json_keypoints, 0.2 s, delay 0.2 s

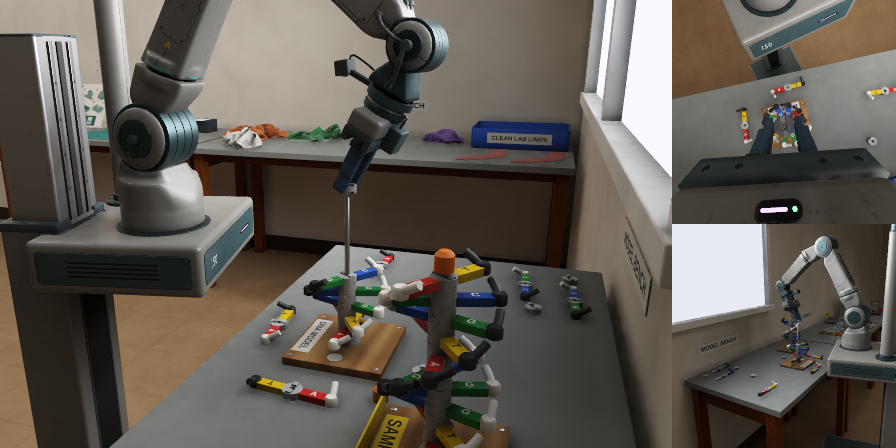R 404 -111 1061, -44 16 -88, 35 94 0, 29. Base. Camera 489 -999 1253, -11 95 -28, 99 11 -1
{"arm": {"points": [456.8, -130.6, 1166.8, 395.0, -134.0, 1061.1, 412.2, -88.3, 1060.9]}, "base": [0.0, 0.0, 0.000]}

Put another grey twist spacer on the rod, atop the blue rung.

{"arm": {"points": [457.1, -130.5, 1154.1, 400.3, -121.0, 1048.4, 407.3, -101.9, 1048.3]}}
